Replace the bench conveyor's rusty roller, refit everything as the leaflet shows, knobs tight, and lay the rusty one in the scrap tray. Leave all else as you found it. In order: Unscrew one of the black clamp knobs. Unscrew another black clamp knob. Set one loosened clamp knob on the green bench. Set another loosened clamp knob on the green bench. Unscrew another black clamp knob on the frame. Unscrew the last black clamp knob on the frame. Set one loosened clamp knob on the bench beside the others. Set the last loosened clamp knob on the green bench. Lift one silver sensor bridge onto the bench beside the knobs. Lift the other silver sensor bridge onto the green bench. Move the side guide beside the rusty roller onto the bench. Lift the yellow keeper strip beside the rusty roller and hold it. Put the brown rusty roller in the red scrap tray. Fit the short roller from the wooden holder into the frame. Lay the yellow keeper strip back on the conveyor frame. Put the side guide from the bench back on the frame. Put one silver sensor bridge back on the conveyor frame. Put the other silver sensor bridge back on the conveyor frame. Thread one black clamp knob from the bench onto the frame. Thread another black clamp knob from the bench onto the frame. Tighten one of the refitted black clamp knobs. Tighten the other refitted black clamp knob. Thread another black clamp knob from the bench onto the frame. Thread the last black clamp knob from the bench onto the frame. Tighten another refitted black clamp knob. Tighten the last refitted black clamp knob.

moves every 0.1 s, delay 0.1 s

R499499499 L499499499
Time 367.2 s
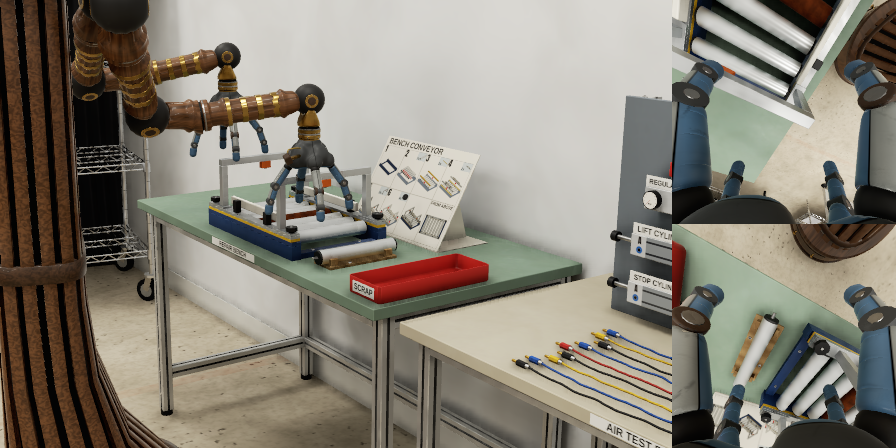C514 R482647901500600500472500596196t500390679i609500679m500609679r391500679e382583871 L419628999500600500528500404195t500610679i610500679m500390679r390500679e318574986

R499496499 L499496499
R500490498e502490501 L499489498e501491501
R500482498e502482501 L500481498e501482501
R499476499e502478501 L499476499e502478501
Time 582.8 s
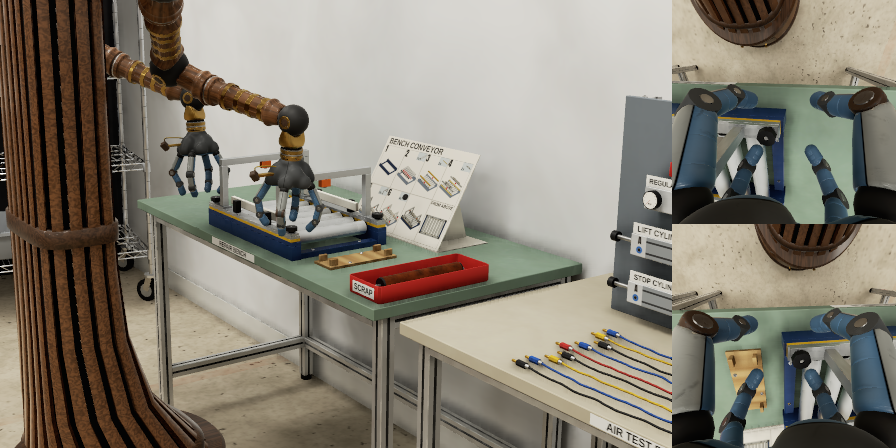C514 R467660908493599510521491597100t500440679i560500679m500560679r441500679e385560948 L396660999506599490402508520100t500560679i560500679m500440679r440500679e300549999

hold
hold
R487501490 L491500511
R476503482 L483502523
R479508483 L483508520
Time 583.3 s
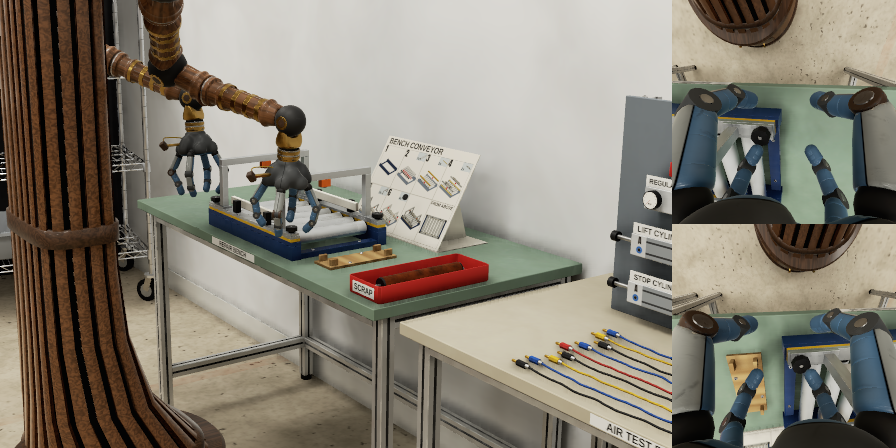C514 R462660904493599510521491597100t500440679i560500679m500560679r441500679e381560947 L392661999506599490402508520100t500560679i560500679m500440679r440500679e296547999

R487513488 L488513511
R497513496e502503498 L497512501
R505509502e505500501 L505507495
R510504511e505498503 L513503490
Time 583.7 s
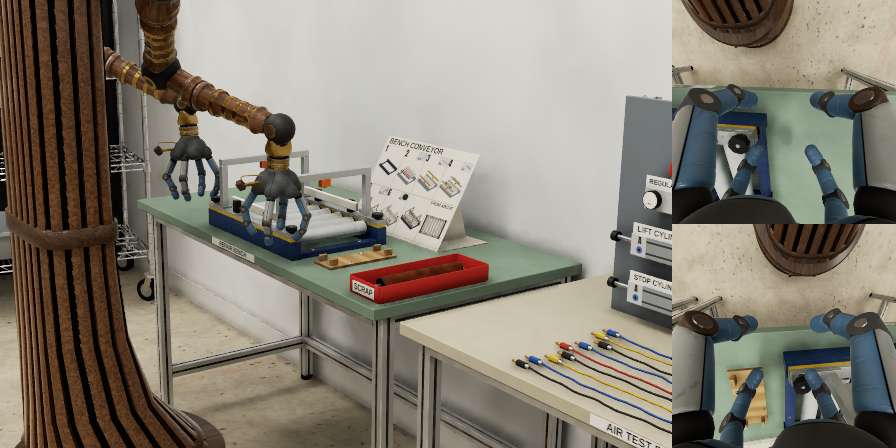C514 R459665902493599511521491597100t500440679i560500679m500560679r441500679e380562946 L389666999506599490402508520100t500560679i560500679m500440679r440500679e295547999

R513501517e505496504 L517500486
R516499513m497503501e509497503 L514499481m502497500
R519499506m495505501e514501501 L507500478m505495501
R520499495m491503501e517505499 L499500477m506494501
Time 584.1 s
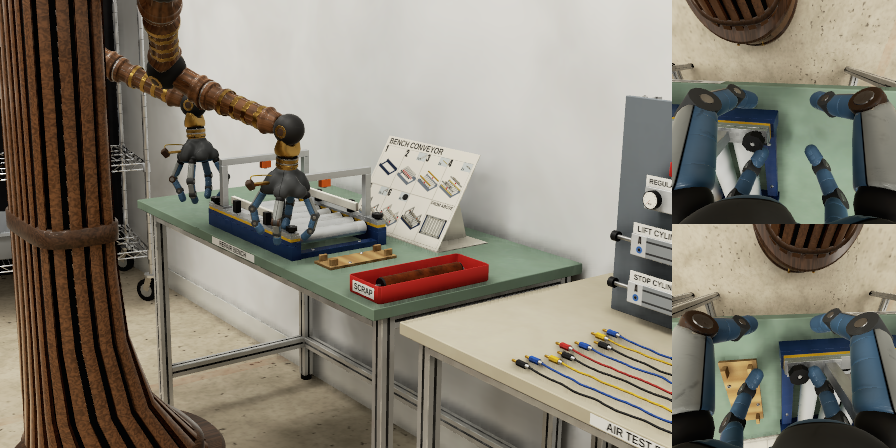C514 R465666909493599510520491598101t500440679i560500679m508560679r441500679e383561947 L395666999507599490402508519097t500560679i560500679m490444678r440500679e300551999

R518498488m493499500e516506498 L491498477m511497501
R511490485m492495499e511503500 L487490483m513504500
R501483487m494492499e503498502 L487483493m513511499
R481485494m496492499e485491504 L492485515m511515498
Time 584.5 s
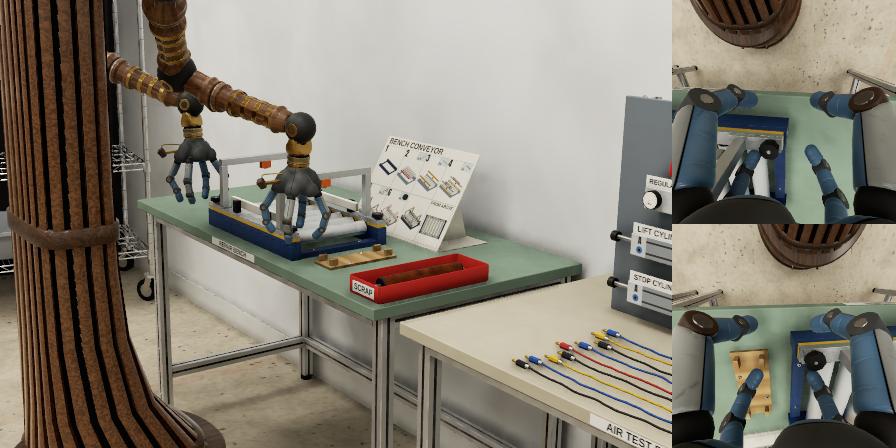C514 R472663904493599510520491598104t500440679i560500679m499563679r441500679e390564946 L393664999506599490402508519108t500560679i560500679m499432680r440500679e298553999

R466492500m501497500e471487505 L498492533m503506499
R470504496m503499500e477495500 L495504531m498502500
R483514489e491505495 L490514518m495499501
R495514492e500506496 L496513504
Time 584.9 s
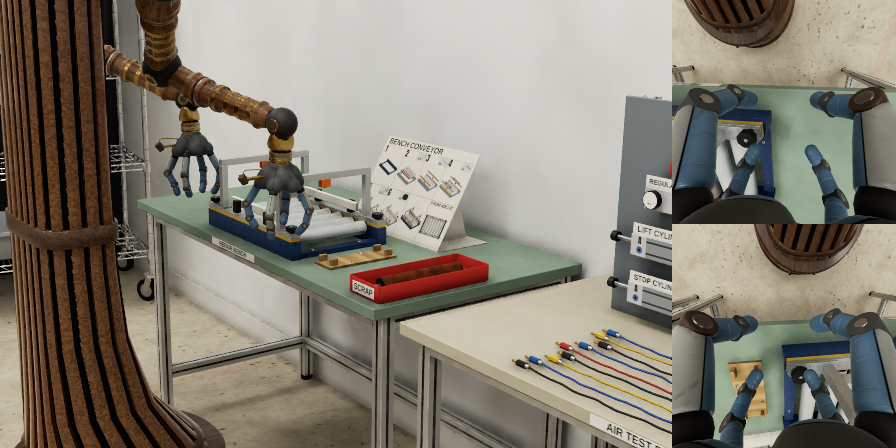C514 R460662903494599510521491597100t500440679i560500679m499559679r441500679e381560947 L390663999506599490402508520099t500560679i560500679m502441678r440500679e295547999

R503509500e503502499 L504507494
R510504510e504498502 L512502488
R513501517e506496504 L517500486
R516500514m497505501e510498503 L514500482
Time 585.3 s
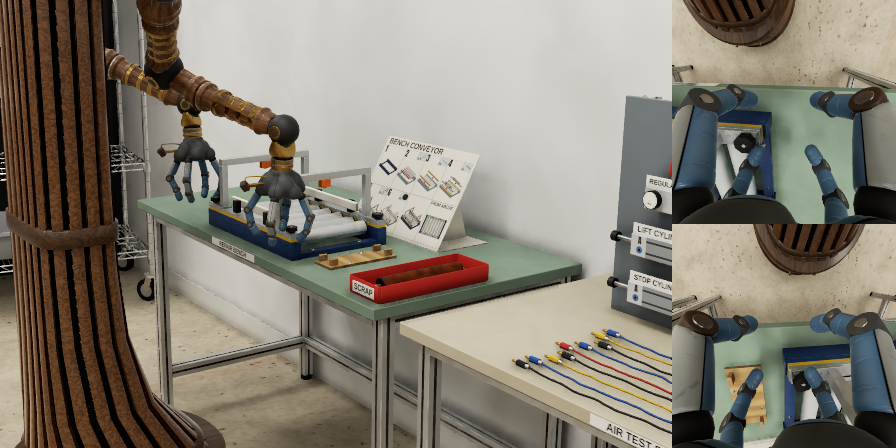C514 R462666905493599510520491598095t500440679i560500679m504554678r441500679e382562946 L393666999506599490402508519098t500560679i560500679m496442679r440500679e297549999

R520499507m495507501e514501501 L507500479m505496500
R521499496m490507501e517504499 L499499477m507492501
R518498488m489501500e516506498 L493498476m512490502
R511491485m492497500e511503500 L490491478m518490503
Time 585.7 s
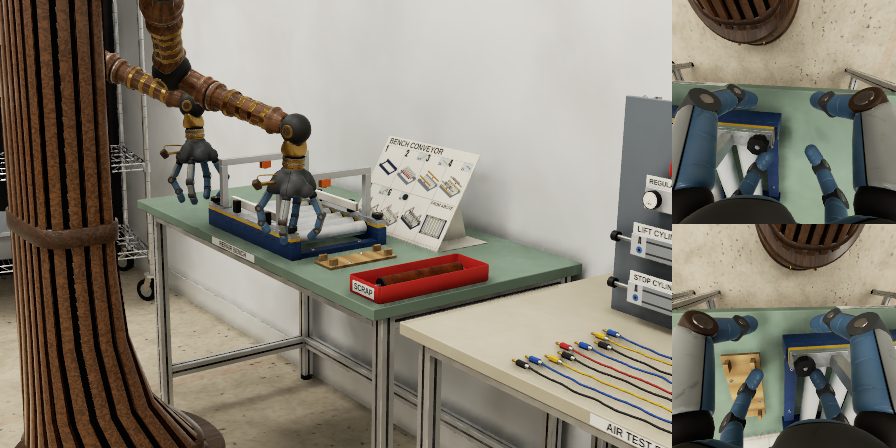C514 R469666908493599510519491598107t500440679i560500679m503567679r441500679e387563947 L394666999507599491402508517095t500560679i560500679m481445676r440500679e299553999

R502484486m494493499e503497502 L491483483m525492503
R482485493m499495499e485490505 L501483493m531496502
R466492499m502497500 L510489504m533502501
R469504495 L509495510m507504499
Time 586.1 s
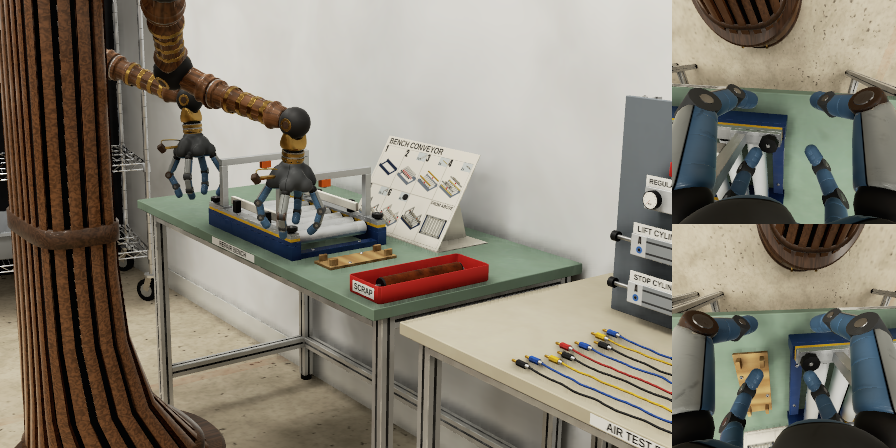C514 R464660904494599511521491597101t500440679i560500679m497560679r441500679e383561947 L395660999507599490402508519105t500560679i560500679m505435679r440500679e299550999

R482514490m503499500 Lm496505500
R495514494 Lm493504500
R503509502
R509504511 Lm498501500
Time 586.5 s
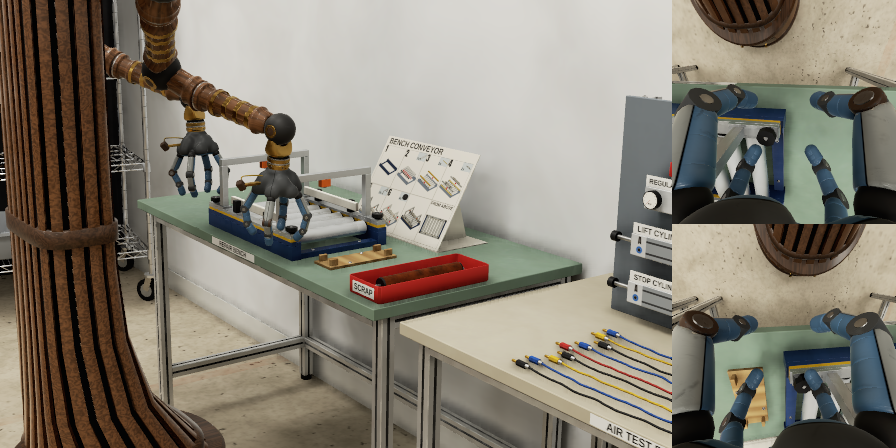C514 R460665903493599510521491597100t500440679i560500679m500559679r441500679e381562946 L396660999506599490402508520101t500560679i560500679m501439679r440500679e300550999

R513501516
R517500513m496504501e512497504
R520499506m495505501e516500503
R520499496m493505501e517504500
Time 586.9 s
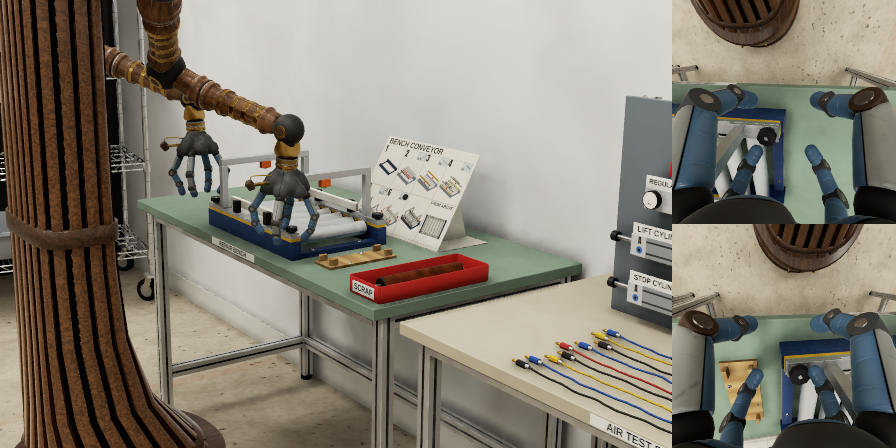C514 R466666909493599510519491598102t500440679i560500679m509561679r441500679e385562947 L395660999506599490402508520100t500560679i560500679m500440679r440500679e299550999

R519498488m491501500e517506498
R513491485m489495500e512502499
R505484487m489489500e505497502
R493485499m491489499
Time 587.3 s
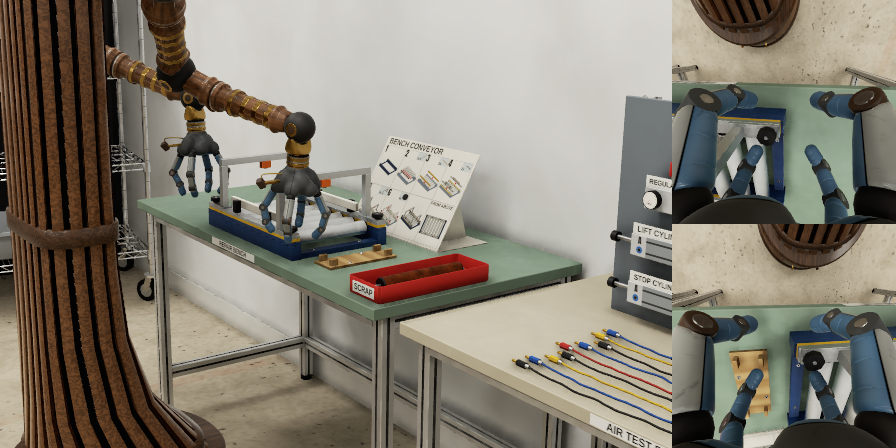C514 R472662904493599510520491598103t500440679i560500679m499563679r441500679e390563947 L396660999506599490402508520100t500560679i560500679m500440679r440500679e300550999

R485490511m499496499
R488495510m502499500
Rm505501500
hold
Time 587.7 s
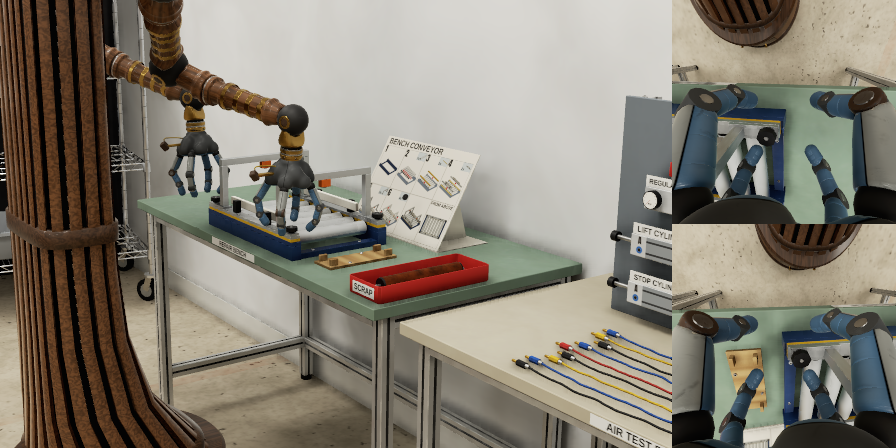C514 R467660908494599510520491597099t500440679i560500679m498559679r441500679e385560948 L395660999506599490402508520100t500560679i560500679m500440679r440500679e299550999

hold
hold
hold
hold
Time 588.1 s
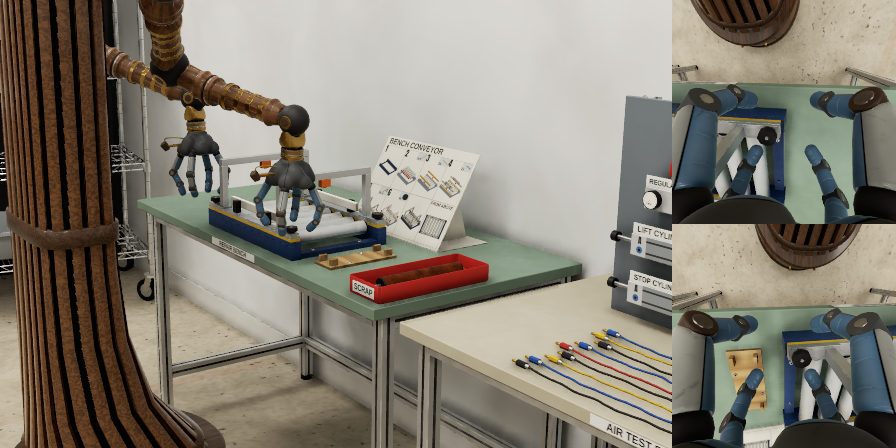C514 R468660908493599510521491597100t500440679i560500679m500560679r441500679e385560948 L396660999506599490402508520100t500560679i560500679m500440679r440500679e300550999

hold
L500499498
hold
hold
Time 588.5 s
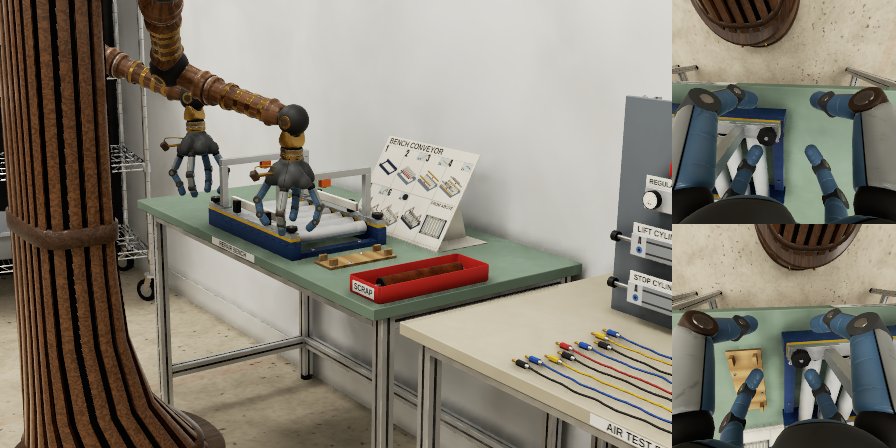C514 R467660908493599510521491597100t500440679i560500679m500560679r441500679e385560948 L396660999506599490402508520100t500560679i560500679m500440679r440500679e300550999

L500499499
R500499501t500505500i495500500m500495500r505500500 L502498499499498500500t500494500i495500500m500505500r505500500
R502498504502502501500 L506497500498495499500
R504500507502501502500i495500500m500495500r505500500 L509499500498494499500t500494500m500505500r505500500
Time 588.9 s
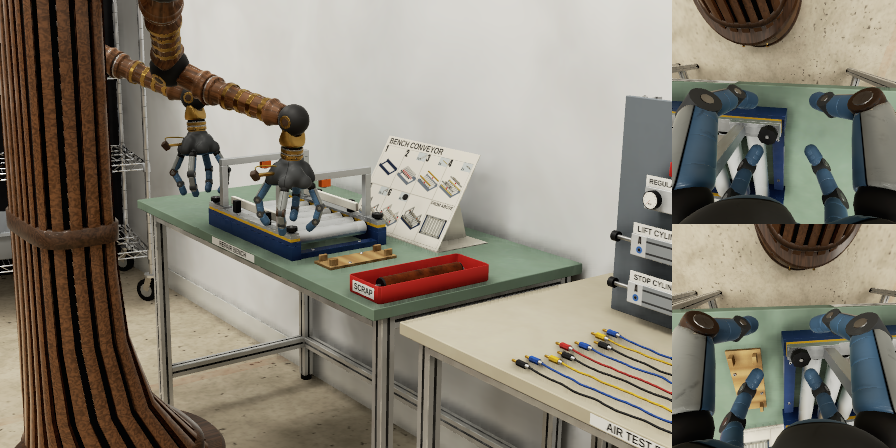C514 R468659909493599512522490597093t500444679i557500679m500557679r444500679e386559949 L397660999507599488402509516093t500555679i557500679m500443679r443500679e299550999

R506503509501498501500t500504500i495500500m500495500r505500500 L511503500499494500500t500494500i495500500m500505500r505500500
R506505510501496500500t500504500i495500500m500495500r505500500 L512505499500495501500t500494500i495500500m500505500r505500500
R504506509501494499500t500504500i495500500m500495500r505500500 L510506498500495501500t500494500m500505500r505500500
R502507507501493499500t500504500i495500500m500495500r505500500 L508507498500493500500t500494500i496500500m500505500r505500500
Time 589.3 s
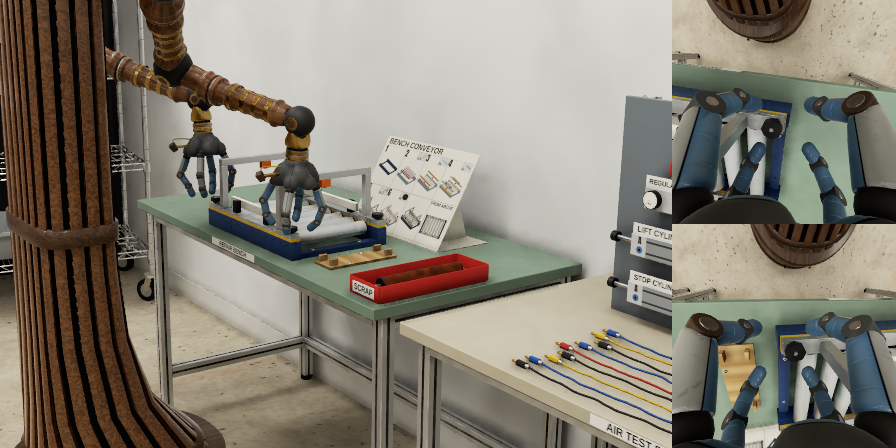C514 R470662914491599512516489598083t500448679i551500679m500551679r449500679e387561948 L402662999507599488401508507080t500548679i552500679m500448679r449500679e303555999

R500507506501494499500t500504500i495500500m500495500r505500500 L507507497500493500500t500494500i496500500m500505500r505500500
R500506505501494499500t500504500i495500500m500495500r505500500e497502499 L506505497500494501500t500494500i496500500m500505500r505500500
R500505504501495499500t500504500i495500500m500495500r505500500 L506503497500495501500t500494500i496500500m500505500r505500500
R500503504501496499500t500504500i495500500m500495500r505500500 L505502496500496500500t500494500i496500500m500505500r505500500
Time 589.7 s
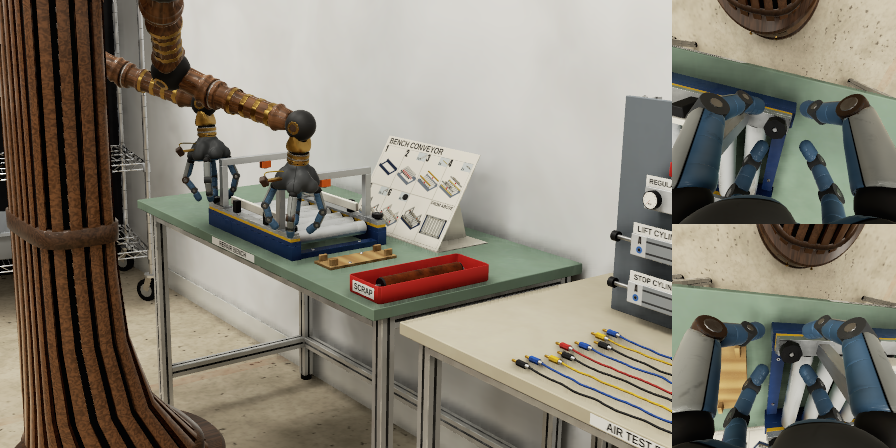C514 R471664916491599512508488599074t500453679i546500679m500546679r454500679e386562947 L405665999507599488400507498069t500542679i548500679m500453679r454500679e304558999

R500501503500496499500t500504500i495500500m500495500r505500500 L503502496500496500500t500494500i496500500m500505500r505500500
R499500502500497499500t500504500i495500500m500495500r505500500 L502500496500496500500t500494500i496500500m500505500r505500500
R498500502t500504500i495500500m500495500r505500500 L502499496t500494500i496500500m500505500r505500500
R497500501t500504500i495500500m500495500r505500500 L501499496500500500500t500494500i496500501m500505500r505500500
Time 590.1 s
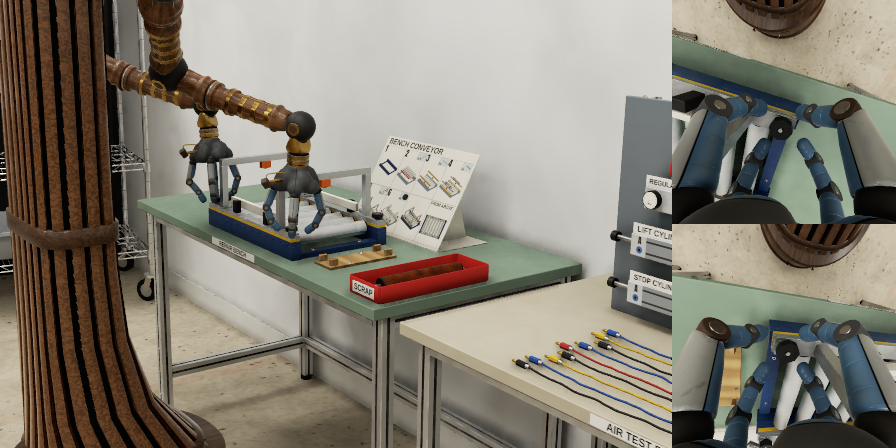C514 R470665918492599512503488599063t500458678i541500679m500540679r460500679e385563946 L406665999508599488401507492055t500534679i543500679m500459679r459500679e305561999

R498500501t500504500i495500500m500495500r505500500 L501500497t500494500i496500501m500505500r505500500
Rt500504500i495500500m500495500r505500500 L501500497t500494500i495500500m500505500r505500500
R500499499t500504500i495500500m500495500r505500500 L501499497t500494500i494500500m500505500r505500500
Rt500504500i495500500m500495500r505500500 Lt500494500i494500500m500506500r505500500
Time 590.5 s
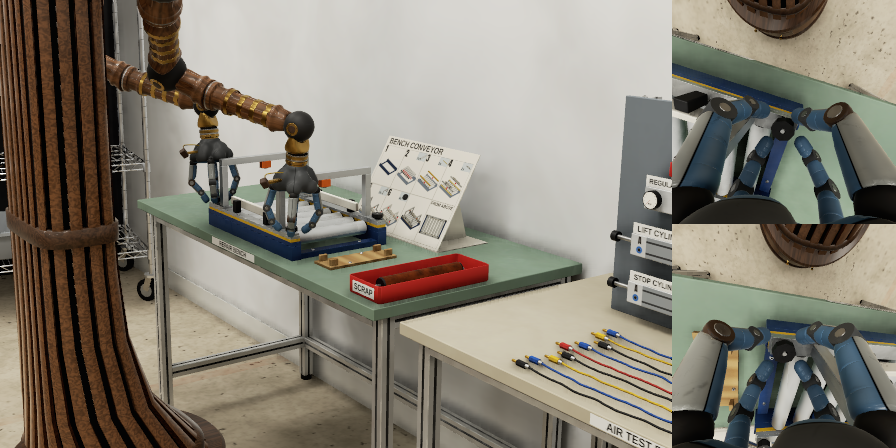C514 R470665919492599512503488599052t500463678i535500679m500535679r466500679e384563946 L407665999508599487401507492042t500527679i538500679m500465679r465500679e306561999

Rt500504500i495500500m500495500r505500500 Lt500494500i494500500m500506500r506500500
Rt500504500i495500500m500495500r505500500 Lt500497500i494500500m500506500r506500500
Rt500504500i495500500m500495500r505500500 Lt500500499i494500499m500506499r506500499
Rt500504500i495500500m500495500r505500500 Li494500500m500506500r506500500
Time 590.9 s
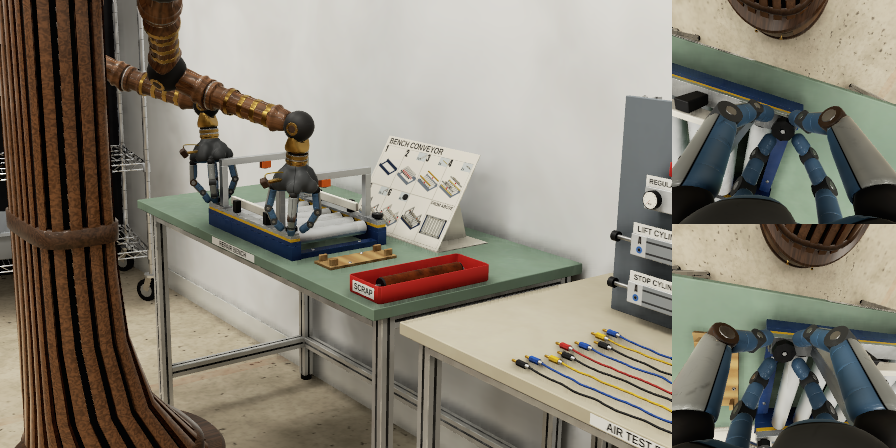C514 R470665919492599512503488599042t500468678i529500679m500529679r471500679e384563946 L407665999508599487401507492031t500523680i531500679m500472679r472500679e305561999

Rt500504500i495500500m500495500r505500500 Li494500500m500505500r505500500
Rt500504500i495500500m500495500r505500500 Li495500500m499500500r500499500
Rt500504501i500500499m500498500r505500500 Li494500500m500499499r500499499
Rt500504500i500500499m500500499r501500499 Li494500500
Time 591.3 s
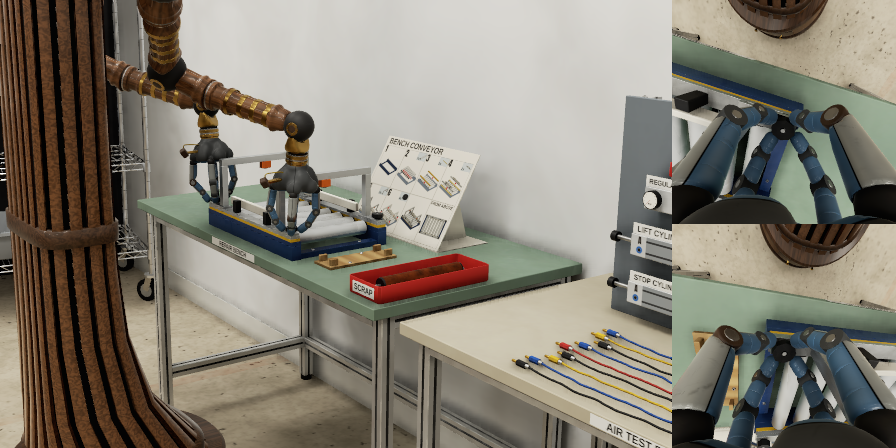C514 R470665919492599512503488599032t500473679i526500680m500525680r476500680e384563946 L407665999508599487401507492031t500524679i525500680m500474679r473500680e305561999

Rt500505500m500500499 Lt500491495i487500493m500516493r516500493
Rt500504498i492500497m500492496r508500496 Lt500481490i474500484m500529485r530500484
Rt500513493i478500489m500477489r523500489 Lt500475484i465500474m500538476r541500474
Rt500521487i466500480m500465479r535500479 L500499498501501501500m500536477
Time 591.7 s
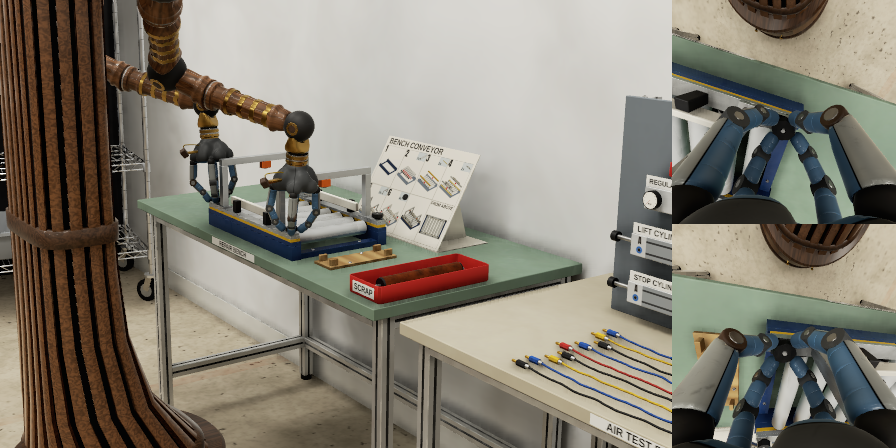C514 R470665919492599512503488599030t500476679i526500679m500525679r477500679e384563946 L407665999508599487401508492026t500522678i523500679m500477678r474501679e305561999

R499499499500506501500t500522487i467501479m500466478r534500478 L500499498501507500500t500476485m499535477
R499499498499514502500t500524485i464501476m499464475r537500475 L500499497502514499500r539500475
R499499499499516503500i464502477m498464476 L500499497502517499500
R499499499499517503500i464504477m496464476r536496476 L500499498501517498500
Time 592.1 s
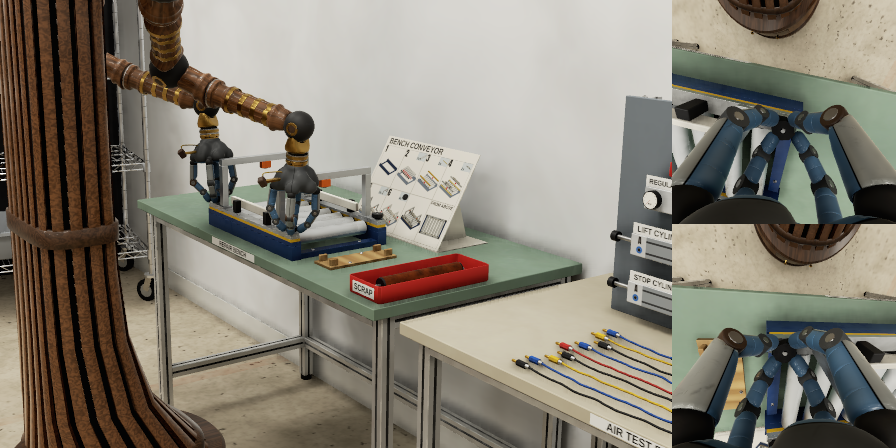C514 R470665919492599512515489598027t500476678i525497678m503523678r479503679e385561948 L407665999508599488401509505025t500521678i523499679m499477678r474503680e307559999

R499499499500517502500i464505476r535494476e513484511 L500499498501517498500t500477486i466502476r539495475
R498499499500517502500m495464476r534491477 L500499498502518498500
R499499499499518503500 L501499498501518498500i467504477m502536476r540490474
R499499499498517503500i463507476m495464476r532487478 L501499499500517498500
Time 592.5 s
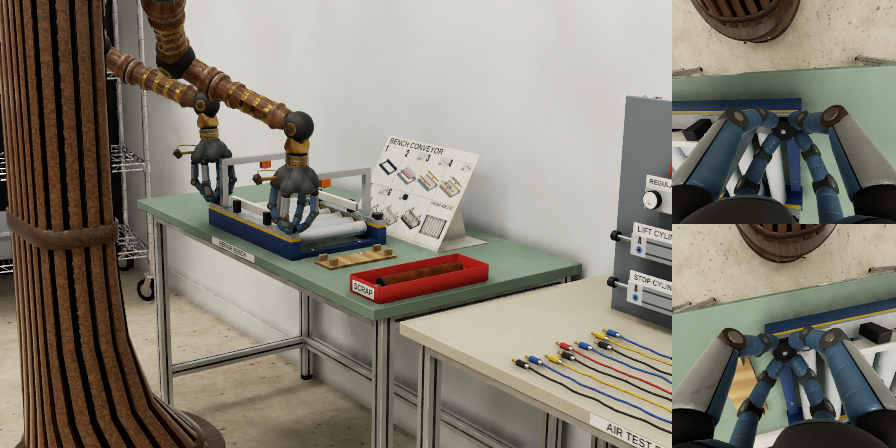C514 R470665919493599513539491592027t500476678i525497679m502523678r481506678e389555952 L407665999508599490405511530026t500522678i522498678m497476678r473508680e310555999

R499499499499510502500 L501499499499511499500i468506478m504536476r541486473
Ri463508475r532487478 Lt499477486i468507478m505536476r539484474
Lt499477486r539482474
Ri463509475m495465477r532485478
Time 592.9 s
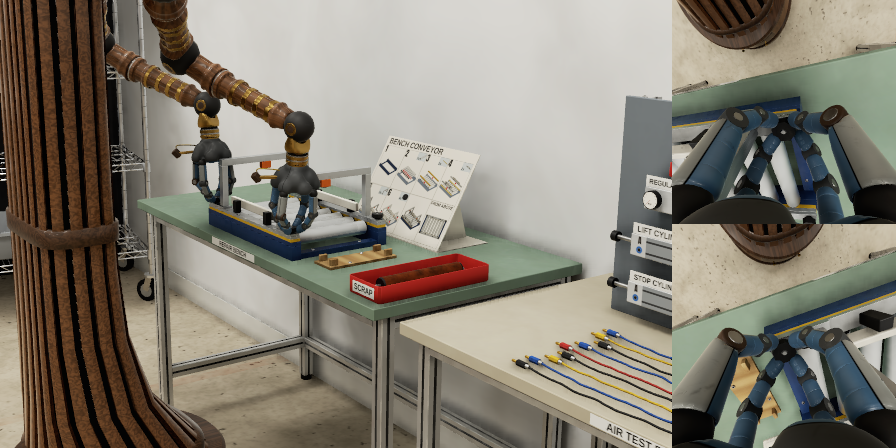C514 R470665919493599513549492587026t500476678i525497679m502522678r481505678e392552953 L407665999507599489409511540025t500521678i522498678m497476679r474509679e313552999

Rt500519489i471507482m496473483r526493483 Lt499483490i475504484m504529483r533488480
R498499499499502501500t500507497i489503496m498490496r509496496 Lt500494497i491502495m501511495r511496495
Rt500499500i501500500m500501500r500501500 Lt500501500i501500500m500499500r499500500
Rt500499500i501500500m500501500r499500500 Lt500501500i501500500r498500500
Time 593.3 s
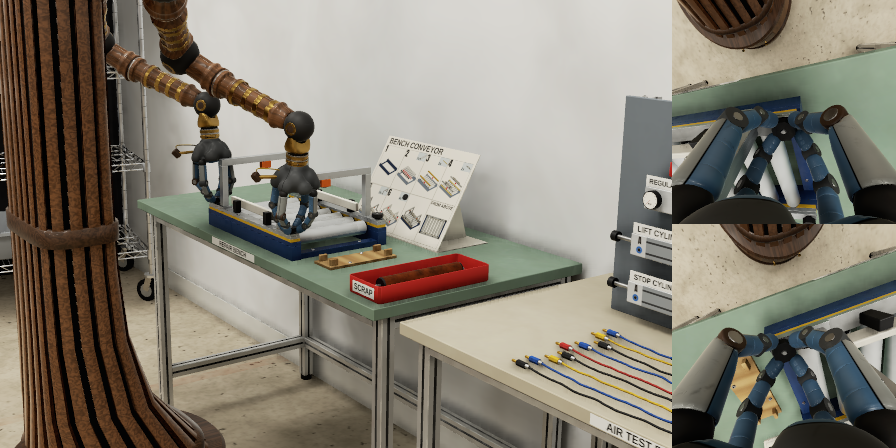C514 R470665919492599513550493586029t500475679i526497680m502523679r480506678e392552954 L407665999507599488409511541027t500522678i523498678m497475679r474510679e312552999

Rt500498499i502500499m500501499r499499499 Lt500502500i502500500m500498500r498500500
Rt500498499i502500499m500501499r498499499 Lt500502499i502500499m500498499r497499500
R499500499500499500500t500495500i505501500m500506500r493498500 L500499499500499500500t500506500i506501500m501494500r493498501
R500497498500492499500t500489500i510502500m499513500r484495500 L500496499500493501500t500513500i511501500m503488500r487495500
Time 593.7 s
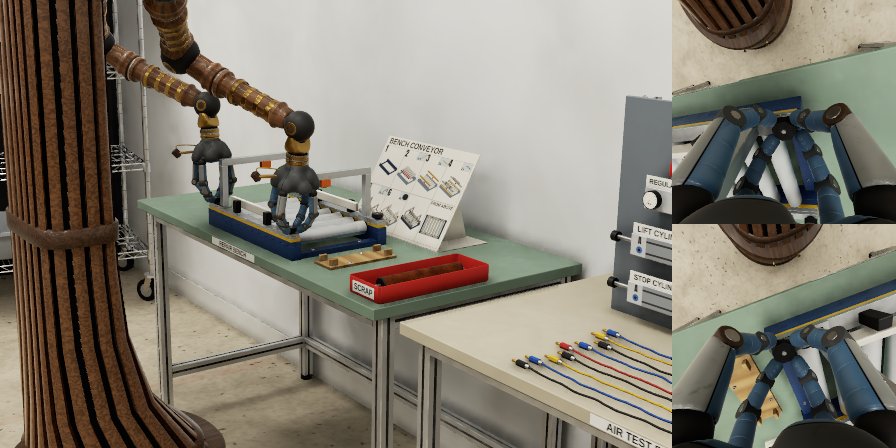C514 R470665919492599513550493586033t500472678i528497679m502525678r477507678e392552954 L407665999508599488410512541032t500525678i525498678m496473679r472509679e312551999

R501493497501486498500t500485500i515502500m498517500r476494500 L499492500499486502500t500517501i516502501m503481500r485493500
R503489493502484498500t500483500i517502500m498519500r478496501 L496489504499484502500t500518501i518502501m502481500r484493500
R505485488501486498500t500482500i519501500m499518500r481498501e500508496 L491485508499486502500t500517501i519501501m501482500r484496500
R506477479501491499500t500482500i519501500m499519500r484499501e505505498 L484476512499490501500t500517500i519501500m501483500r483498500
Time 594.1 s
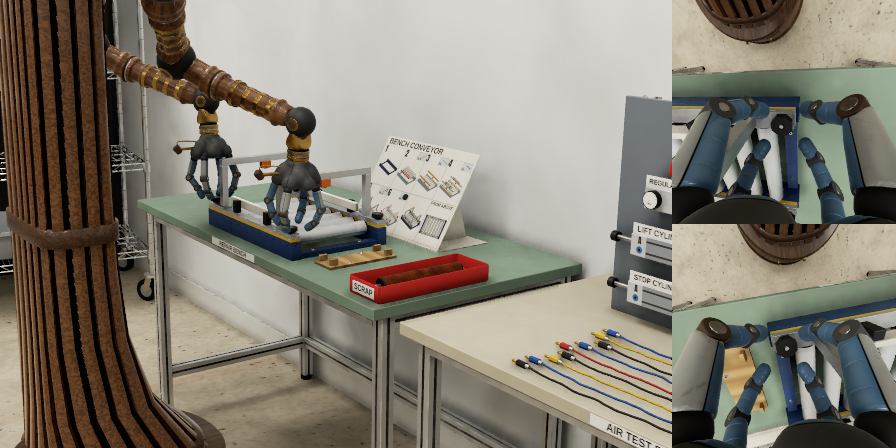C514 R471660916492599512529491595075t500452679i547499679m500546678r452501678e389556951 L405661999508599488402510520075t500547679i545500679m499452679r453501679e307553999

R504469471501495500500t500488500r488499500e509502499 L476468514500495501500t500513500i515500500r487499500
R501463467e510499501 L471463512
R498461465r497500500e511499502 L469460509i504500500
R497461465500500500500e513500501 L468460508
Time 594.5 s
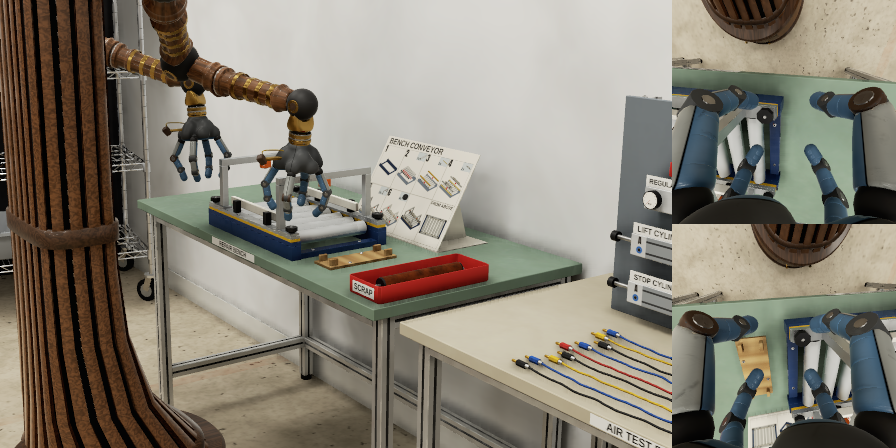C514 R472644903492599512525490596100t500440679i560500679m500559678r441500678e393557951 L393645999508599488402510515100t500560679i559500679m500441679r441500679e292540999

R497463467e515501500 L469462508
R498467470 L473466507
R498472474 L478471506
R499478479e520492504 L483477505e483476498
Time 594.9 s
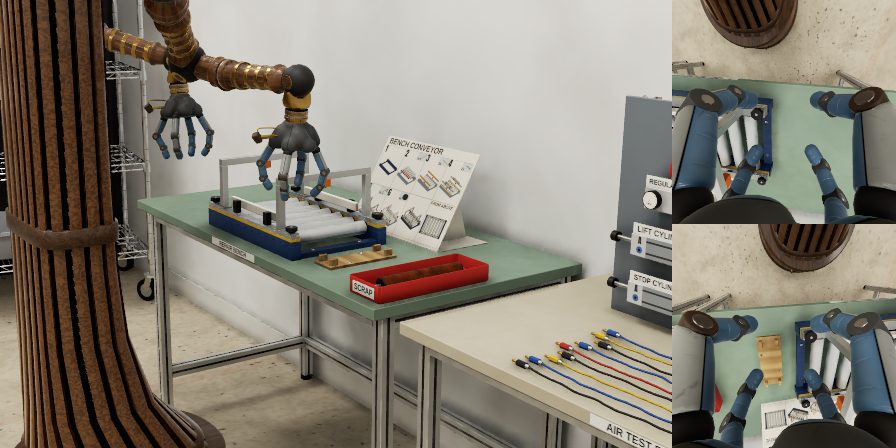C514 R471631892493599512524490596100t500440679i560500679m500560678r440500679e398557951 L382631999508599488402510515100t500560679i560500679m500440679r440500679e281529999

R499484484e522482509 L487483503e488482499
R500491491e514487507 L493491500e494490499
L497497500
hold
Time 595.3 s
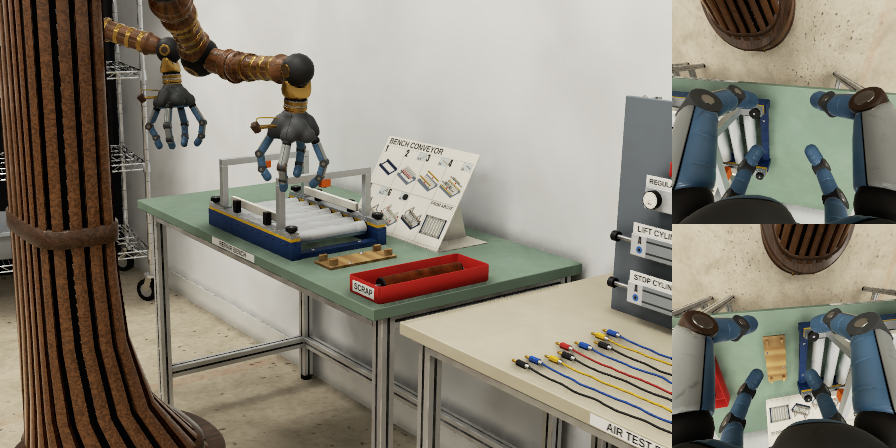C514 R471625886492599513524490596100t500440679i560500679m500560678r440500679e406553953 L377625999508599488402510515100t500560679i560500679m500440679r440500679e275522999

hold
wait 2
R500501498
R500501497 L501499498
hold
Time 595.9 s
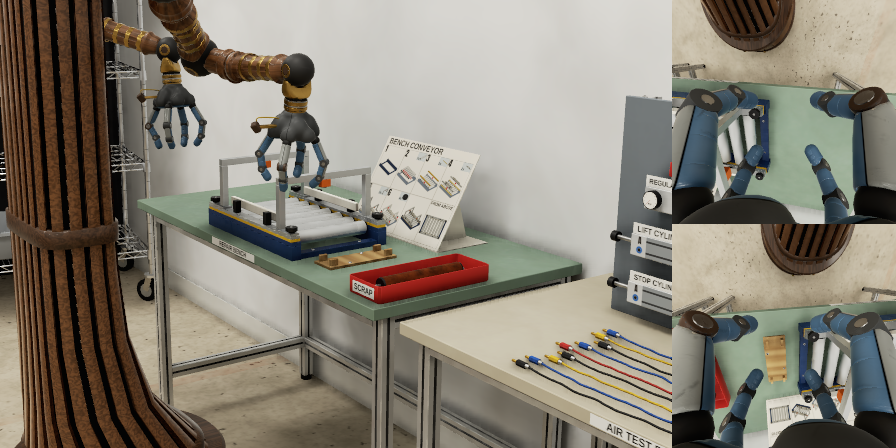C514 R470625886492599512525490596100t500440679i560500679m500560678r440500679e406553953 L377625999507599488402509515100t500560679i560500679m500440679r440500679e275521999

hold
hold
hold
hold
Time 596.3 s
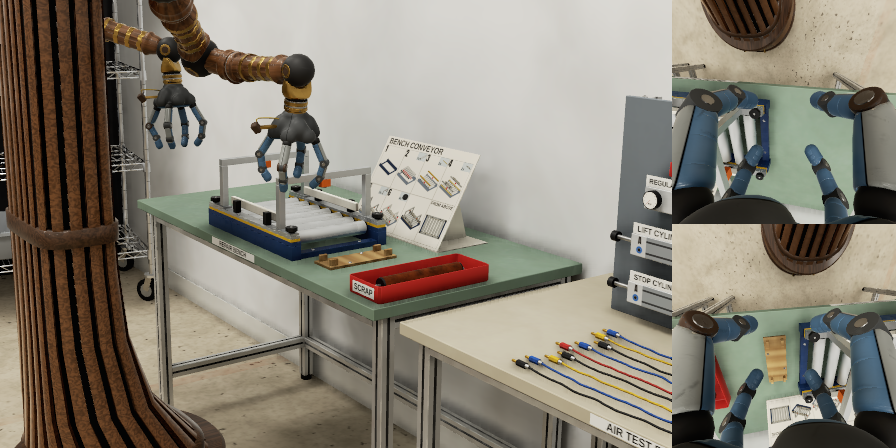C514 R471625886492599512525490596100t500440679i560500679m500560678r440500679e406554953 L378625999507599488402509515100t500560679i560500679m500440679r440500679e275521999

hold
hold
hold
hold
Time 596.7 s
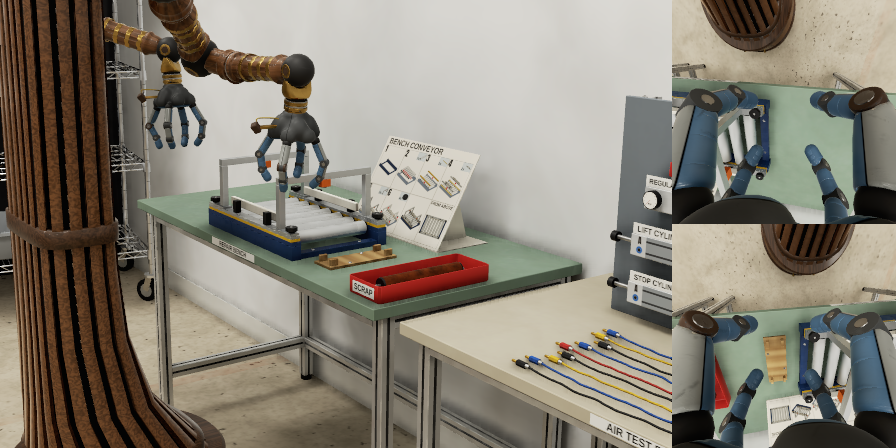C514 R470625886492599512525490596100t500440679i560500679m500560678r440500679e406554953 L378625999507599488402509515100t500560679i560500679m500440679r440500679e275521999

done
